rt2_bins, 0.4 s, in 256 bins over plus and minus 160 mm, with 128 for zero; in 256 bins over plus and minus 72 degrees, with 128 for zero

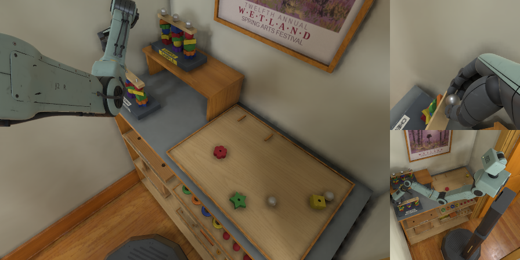R 672 348 178, 1 3 -100, 35 94 3, 18, tips 19 38 148, 31 75 149, 8 75 150, -14 49 74. Base. Camera 55 -283 678, 59 25 -76, 39 -92 0

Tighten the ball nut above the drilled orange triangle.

0 128 129 128 128 128 74 248 128 127 128 128 129 128 128 128 128 128 129 125 128 128 128
